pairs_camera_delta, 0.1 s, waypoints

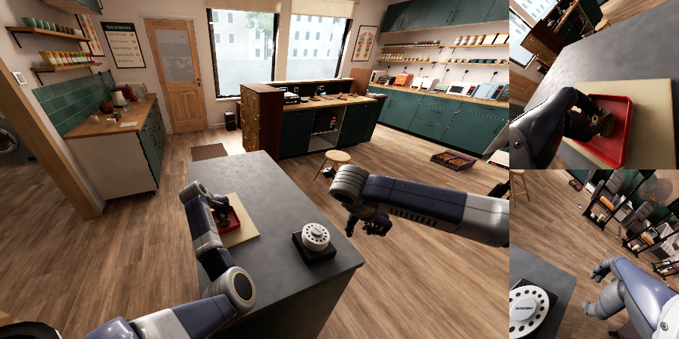R 310 182 531, 1 84 54, 97 -14 21, 46, tips 15 16 124, 23 77 126, 6 77 125, -10 40 66, -22 39 60. L -137 201 763, 0 84 54, -39 49 -78, 7, tips 15 -34 124, 24 -58 125, 6 -55 125, -11 -42 56, -22 -41 51. Base. Camera 1489, 0 -84 -54

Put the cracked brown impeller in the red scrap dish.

R: position x=+0 y=+0 z=+0 grip=+1 thumb thumb_x=+0 thumb_y=+0 thumb_z=+0 index index_x=+0 index_y=+0 index_z=+0 middle middle_x=+0 middle_y=+0 middle_z=+0 ring ring_x=+0 ring_y=+0 ring_z=+0 little little_x=+0 little_y=+0 little_z=+0 | L: position x=+0 y=+2 z=+2 rotation rx=+0.0 ry=-0.8 rz=-0.4 grip=+3 thumb thumb_x=+0 thumb_y=+3 thumb_z=+0 index index_x=+0 index_y=-2 index_z=+0 middle middle_x=+0 middle_y=-2 middle_z=+0 ring ring_x=+1 ring_y=+0 ring_z=+0 little little_x=+1 little_y=+0 little_z=+1 | base forward=+0 left=-1 turn_left=+0.0
